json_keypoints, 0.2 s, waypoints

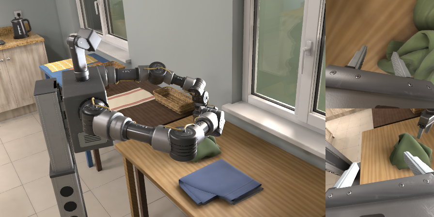R 494 -151 1011, -27 82 -50, 95 31 0, 110. L 671 175 819, 0 0 -100, -69 -72 0, 60. Base. Camera 41 -1547 1836, 21 88 -43, 96 -26 -8
{"right": {"points": [525.6, -250.1, 1071.1, 431.8, -171.4, 1010.8, 555.4, -131.3, 1010.9]}, "left": {"points": [670.9, 175.7, 938.7, 643.4, 146.3, 818.8, 698.7, 204.1, 818.7]}, "base": [0.0, 0.0, 0.000]}

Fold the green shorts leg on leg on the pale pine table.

{"right": {"points": [525.6, -250.3, 1071.0, 431.8, -171.6, 1010.8, 555.4, -131.5, 1010.9]}, "left": {"points": [670.4, 171.5, 927.5, 643.4, 141.6, 807.6, 697.7, 200.5, 807.5]}}
